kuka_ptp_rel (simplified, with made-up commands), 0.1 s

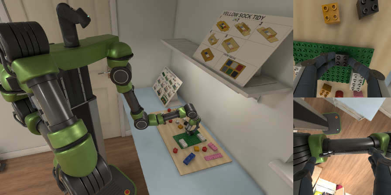R joints 3 79 131 2 110 -2, 248 -232 1394, 0 0 -100, 100 0 0, 126, tips 0 -75 146, 12 74 147, -12 74 147. L joints 46 12 96 -10 -73 -163, 424 594 819, -3 -5 -100, 46 88 -6, 29, tips 0 22 144, 12 -24 147, -12 -24 147. Torso joints 595. Base. Camera 726 -324 1699, -54 65 -54, 76 65 2

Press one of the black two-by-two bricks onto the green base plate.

L: PTP_REL {A1 0.14, A2 0.34, A3 1.16, A4 0.00, A5 -1.54, A6 -0.17}
L: GRIP(34.2)
L: SET_thumb({thumb_x 0.0, thumb_y 1.4, thumb_z 0.2})
L: SET_index({index_x 0.0, index_y -1.9, index_z 0.1})
L: SET_middle({middle_x 0.0, middle_y -1.9, middle_z 0.2})
